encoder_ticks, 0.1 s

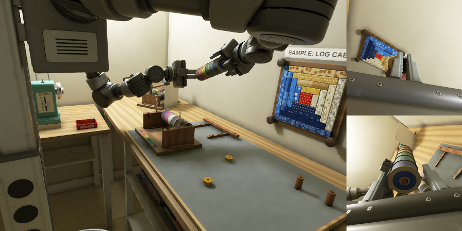R joints 76 62 -85 110 -20 24 -63, 539 -180 1149, 23 92 -32, 63 -39 -67, 76. L joints 23 4 -62 110 53 -35 -78, 580 -10 1091, 97 -25 0, 9 33 94, 9. Torso joints 829. Base. Camera -32 -771 1206, 51 80 -31, 85 -52 4
2917,2751,1084,3300,1817,2318,1330,76,2307,2088,1346,3304,2652,1654,1159,9,829,0,0,2048

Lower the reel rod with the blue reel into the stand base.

2934,2783,1086,3314,1790,2332,1324,76,2305,2086,1345,3306,2654,1656,1158,0,829,0,0,2048
